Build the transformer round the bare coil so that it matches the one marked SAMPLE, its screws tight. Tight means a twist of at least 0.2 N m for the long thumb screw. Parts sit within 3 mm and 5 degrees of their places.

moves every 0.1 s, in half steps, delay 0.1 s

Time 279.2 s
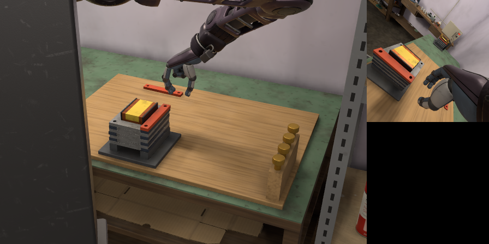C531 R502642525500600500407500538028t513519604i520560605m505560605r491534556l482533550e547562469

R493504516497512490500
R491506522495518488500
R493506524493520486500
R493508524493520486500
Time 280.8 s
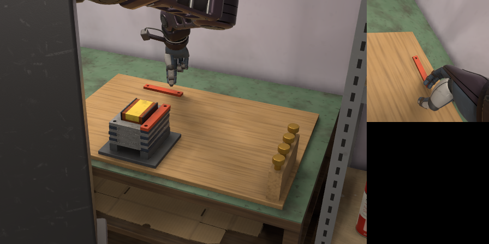C531 R495657569498597477510523597028t513519604i520560605m505560605r491534556l482533550e516583499

R489516545535544492500
R490512531524532493500
R493508520516520495500
R498504506510510497500
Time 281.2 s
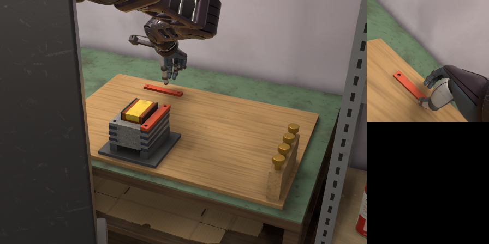C531 R493660579499600497538503592028t513519604i520560605m505560605r491534556l482533550e508588501

R500500500
hold
hold
hold
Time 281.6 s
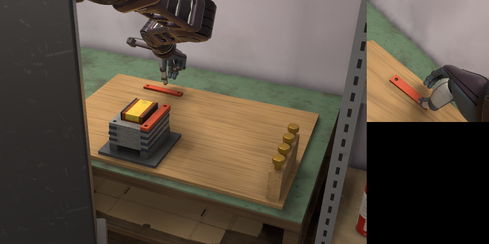C531 R493660580500600501541499591028t513519604i520560605m505560605r491534556l482533550e508588501

R498510496498500498500
R498522494498500496500
R498534494498500496500
R500536494500502496500
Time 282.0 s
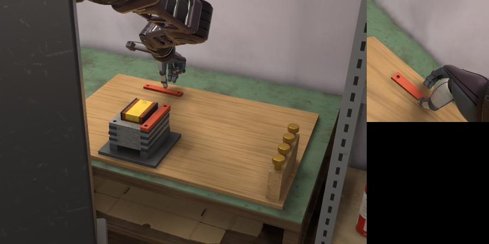C531 R493665579502600499541500591028t513519604i520560605m505560605r491534556l482533550e505590501

R498528496
R498518498
hold
hold
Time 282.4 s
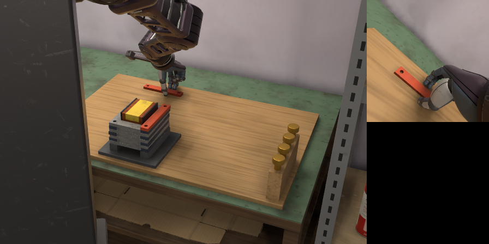C531 R493669579503600500542499591028t513519604i520559605m505560605r491534556l482533550e501592501

hold
Rt500504500i500495500m500495500
hold
Rt500505500m500495500
Rt500505500i500494500m500495500
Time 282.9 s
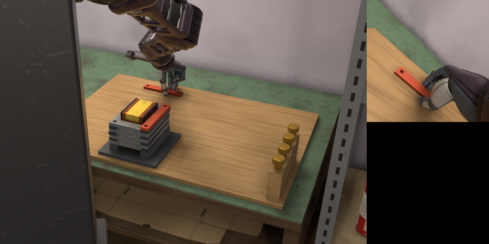C531 R493669579503600500542499591023t513520605i520555605m505555605r491534556l482533550e501592501

R500502498t500506500i500495500m500495500
Rt500506500i500495500m500499500
Rt500507500i500494500m500501500
Rt500504499i500499500m500500499
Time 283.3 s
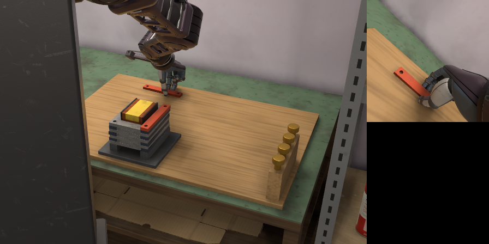C531 R493669579503600499542499591019t513521606i520551606m505553605r491534556l482533550e501592501

Rt500507498i499497499m500497499r500500499
Rr500500498l501501499
Rt500509498i499496499m500496500r500500497l501501498
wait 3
R500512498t501510498i500496499m500497499r500501499l500500499
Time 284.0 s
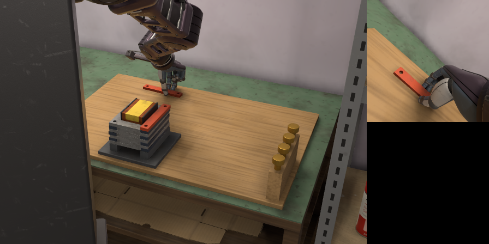C531 R493669579503600500542499591017t513521605i520550606m506550605r491534553l482534548e501592501

R500518498t501517495i499493497m499494497r500501498
R500520496t503525492i499490496m499491495l500500498
R500520498t503527491i498488495m499489495r500500498
Rt503526491r500500498l500501498
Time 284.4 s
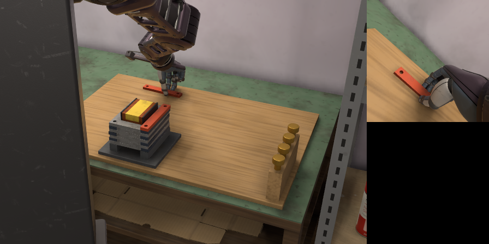C531 R493669579502600500542499591015t512523605i520550605m505550605r491534551l482534546e500592501

Rr500500498
Rr500501498l500501498
R502510500
R502502500e510494501
R502498500r500501498l500500499
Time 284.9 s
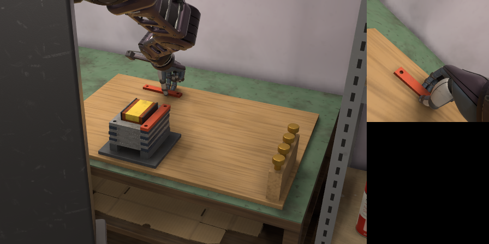C531 R493669579502600499542500591014t512522605i520550605m505549605r492535549l482535544e501592502

R500492500
R500488500
R498484498
R498478498
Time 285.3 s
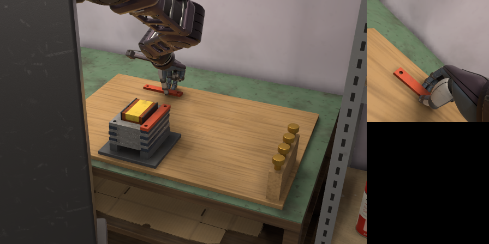C531 R493668579503600499542499591014t512523605i520550605m505550605r492536547l481535543e503591501

R498474498
R498478498
R498484498
hold
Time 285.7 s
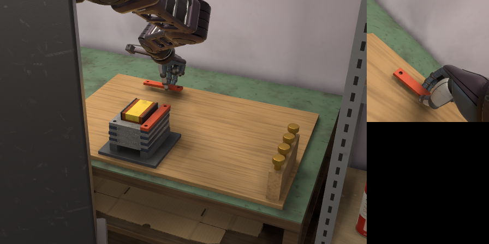C531 R493664579503600500542499591014t512523605i520550605m505550605r492536547l481535543e506589501

hold
hold
hold
hold
R500496496
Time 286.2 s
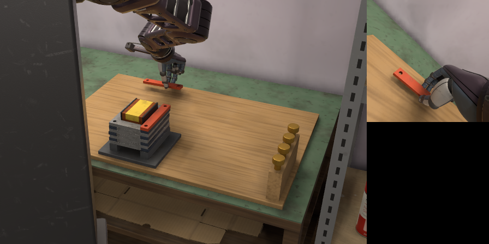C531 R493663579503600500542499591014t512523605i520550605m505550605r492536547l481535543e506589501

hold
hold
hold
R498494498
R498484498e500484500
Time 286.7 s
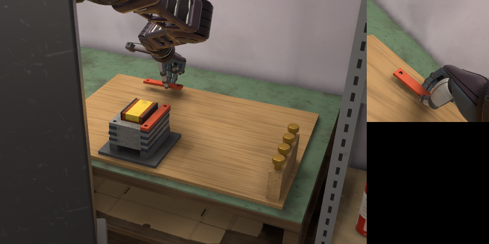C531 R493663579503600499542499591014t512523605i520550605m505550605r492536547l481535543e506589501

R498468498e500468500
R498454498e502456500
R498444496e508452498
R498444498e506452498
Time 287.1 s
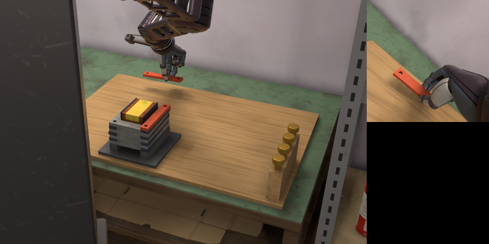C531 R493654579503600500542499591014t512523605i520550605m505550605r492536547l481535543e507580501

R498454498e500456500
R498456498e498456500
R498452498e502454500
R498452498e502456500
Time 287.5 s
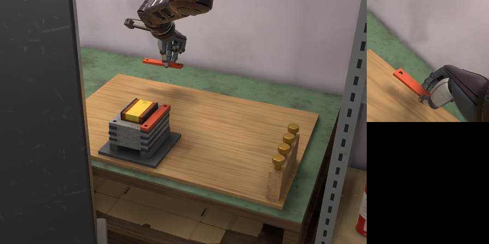C531 R493644579503600499542499591014t512523605i520550605m505550605r492536547l481535543e507571501

R498456498e500458500
R498458498e498460500
R498464498e494462500
R498478498e492472500
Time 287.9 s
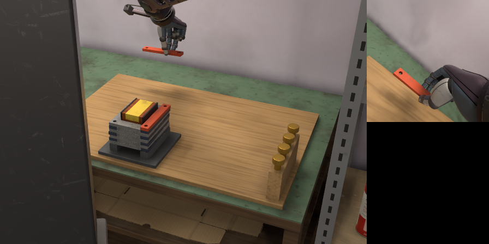C531 R493636579503600500542499591014t512523605i520550605m505550605r492536547l481535543e507562501

hold
hold
hold
hold
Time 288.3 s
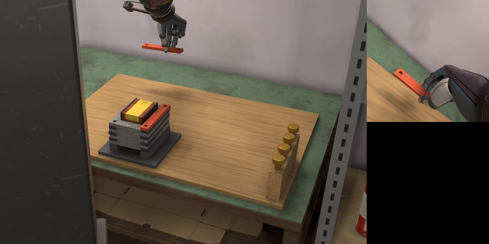C531 R493635579503600499542499591014t512523605i520550605m505550605r492536547l481535543e506561501

hold
R496496492496492504500
R495498488490484505500
R493502480479472509500
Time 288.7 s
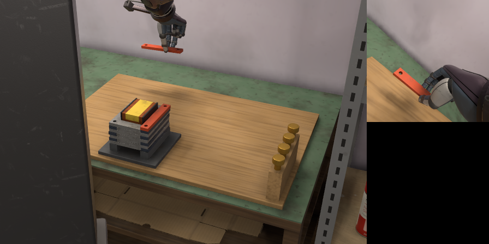C531 R493635578501600496536503593014t512523605i520550605m505550605r492536547l481535543e507560501

R490504473473464510500t501525491
R488502473473462510500
R487500475478464507500
R487500477480466503500
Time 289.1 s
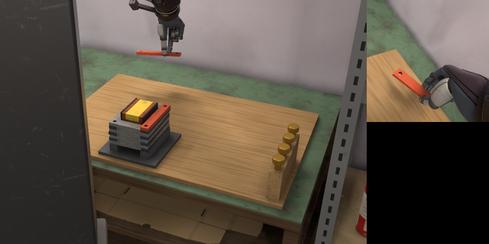C531 R490637572498597478510522597014t511523605i520550605m505550605r492536547l481535543e509558502

R485502475480464501500
R482504465480452499500
R477506453482436497500
R473506444492428500500
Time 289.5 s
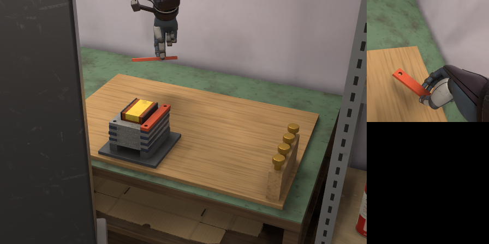C531 R487638565510593465477536590014t511523605i520550605m505550605r492536547l481535543e508558502

R473506440502426502500
R477504439512426509500t503525491m499489494e552498467
R479502443519432517500e554496463
R485502453519448519500
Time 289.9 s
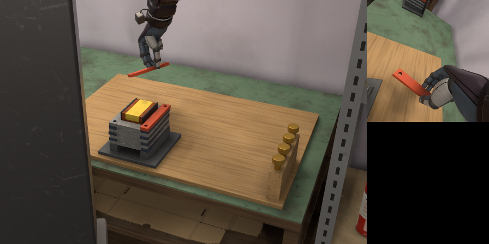C531 R483639553519596481432527568014t511523605i520550605m505550605r492536547l481535543e518558496

R490502465515464517500
R490504471511470517500
R490504471509470517500
R492506469511470519500
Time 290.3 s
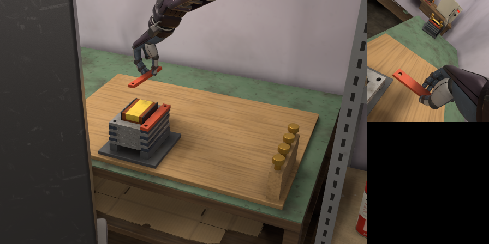C531 R481640548512599493416514553014t511523605i520550605m505550605r492536547l481535543e522559491

R492510467511472521500
R494510472507480514500
R495506480504490506500
R497502490500496502500
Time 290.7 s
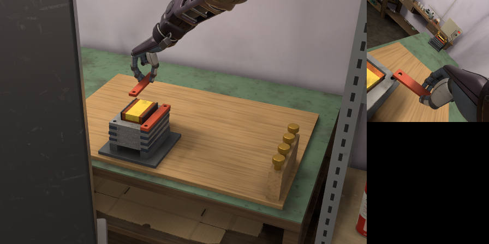C531 R479643542501600500407500538014t511523605i520550605m505550605r492536547l481535543e524563485

R498500496
hold
hold
Rt504525491m500489495
hold
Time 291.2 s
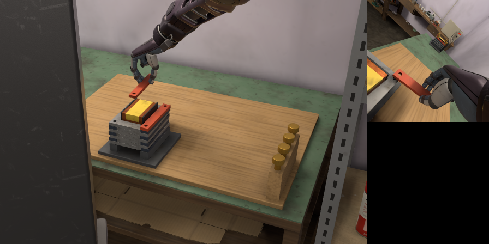C531 R479643542500600500407500537014t511523605i520550605m505550605r492536547l481535543e524563485

hold
R489506481492502504500
R480514463486502507500
R475510450488502505500
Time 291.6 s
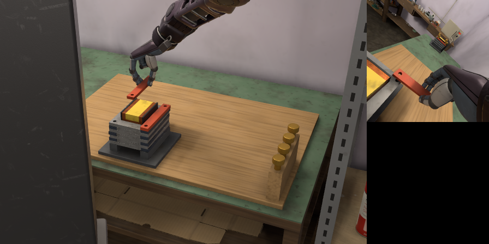C531 R478644539498600496407500538014t512523605i520550605m506550605r492536547l481535543e524563485

R475502446
R481500449
R486500459
R493504474
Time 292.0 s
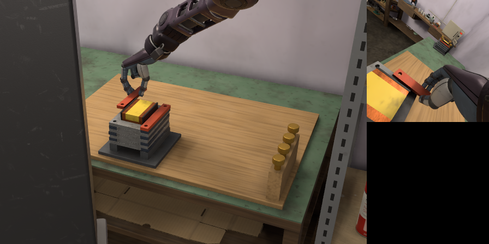C531 R473645528497600492408500539014t512523605i520550605m506550605r492536547l481535543e528563481

R499506486
R500508494
R498508498
hold
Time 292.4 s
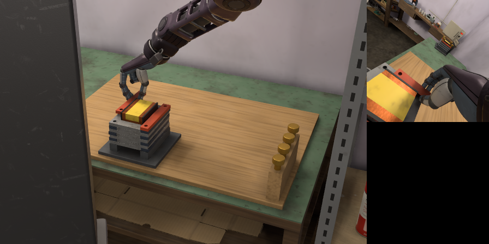C531 R474647526497600492408500539014t512523605i520550605m506550605r492536547l481535543e528564480

hold
R498502500
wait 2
R498500500t503519494i498491497m499492497
Rt501507499i499497499m500497499
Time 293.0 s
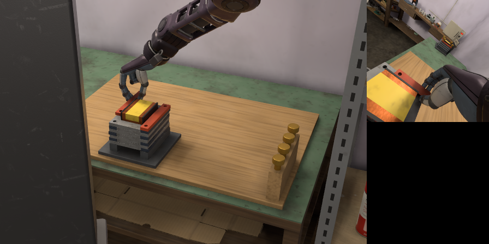C531 R473647526497600492408500538014t512523605i520550605m506550605r492536547l481535543e527564480

R498498498t500499500i500501500m500501500
R500498502502500500500t500497500i500503500m500503500
R509500519508498496500t500495500i500505500m500505500
R518500539514498493500t500494500i500509500m500509500r500500503l500500502
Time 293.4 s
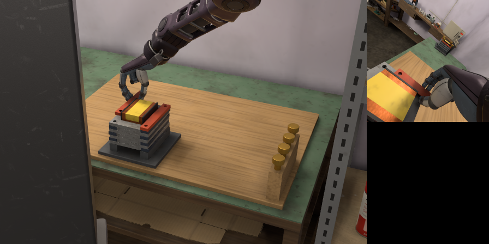C531 R474647528497600495407500538021t513520605i520553605m505553605r492536547l481535543e527564480

R521498551512498495500t500496499i500507500m500507500r500499503l500499503
R521498555t500500499r500498506l501498505
R519498545t500502500r500499504l501499503
R518500527t500503500r500500503l500500503
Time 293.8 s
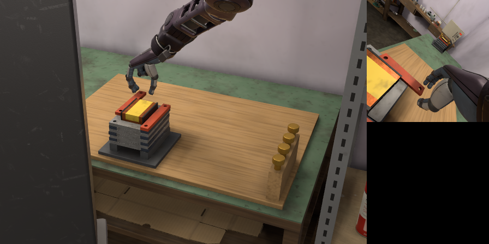C531 R479647538500600500407500537030t512517604i520560606m505560605r492534551l482533547e525565482

R526504505r500500502l500500501e502496502
R531508490t500501500r500499502l500499502
R519506483r500500502
R499502478r500500501l501500501
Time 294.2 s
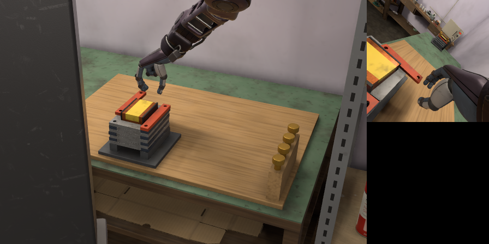C531 R485649538500600500407500537028t513519604i520560606m505560605r492534555l482532549e525565482

R486498471r500500501
R482498463
R482500459
R486500463
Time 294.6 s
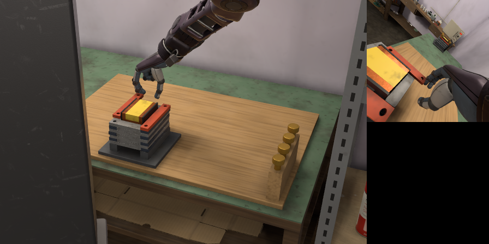C531 R482648533500600500407500537028t513519604i520560605m505560605r492534555l482533550e527564480

R489500475
R493498488
R494498494i500499500
R496498498
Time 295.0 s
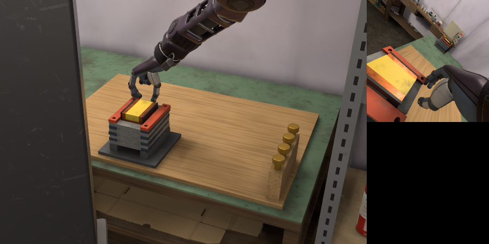C531 R480648528500600500407500537028t513519604i520560605m505560605r492534555l482533550e530563478

R502494508
R499490520500498500500
R462492532500484500500
R422496536500466498500i500501500
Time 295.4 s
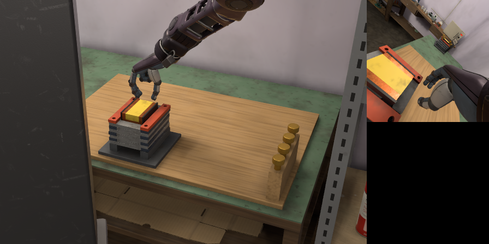C531 R478647532500600500406500533028t513519604i520559605m505560605r492534555l482533550e527564481

R411498517500440498500
R422498492500418498500
R446498469500404500500e437508546
R466500458500398500500e441502543
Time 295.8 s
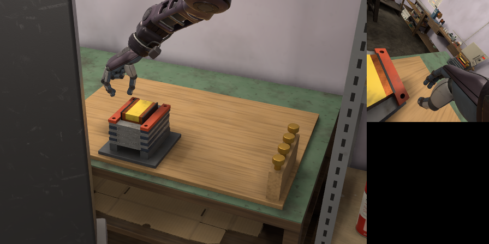C531 R462647532500600500402501478029t513519604i520560606m505560605r492534555l482533550e512568491

R482502457500396500500e442502539
R492506459498396500500e440496539
R498506466498404500500e443482545
R505504474498418498500e454472541
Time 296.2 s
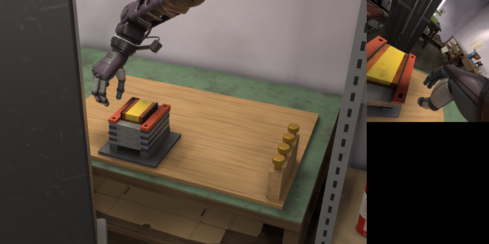C531 R460648523499600500442500418029t513519604i520560606m505560605r492534555l482533550e501567499

R519502479500448498500e484474527
R529500482e514480509
R529500486e522488499
R519500489
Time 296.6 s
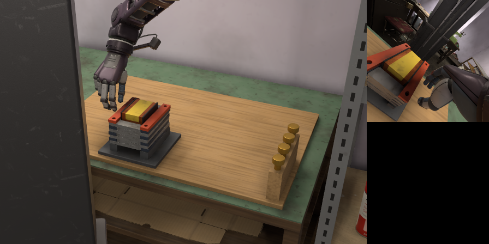C531 R465649520500600500463500407029t513519604i520560606m505560605r492534555l482533550e501563503

hold
R498498498
R490494501
R484488505
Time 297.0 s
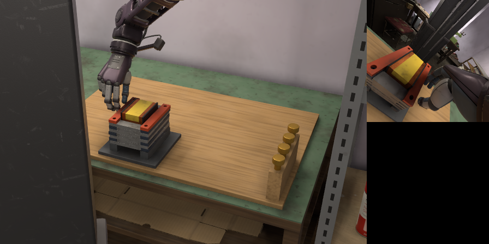C531 R466649520500600500462500407029t513519604i520560605m505560605r492534555l482533550e502562502

R478474507
R476464507e499478516
R484474503
hold
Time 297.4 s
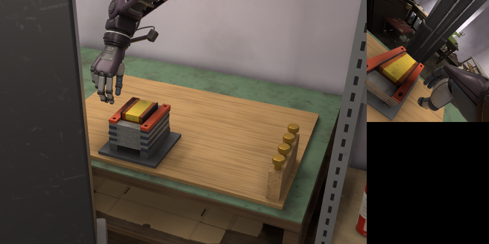C531 R461643521500600500462500407029t513519604i520560605m505560605r492534555l482533550e501560504

R498498498
hold
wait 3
R498486500
R498474500e512478509
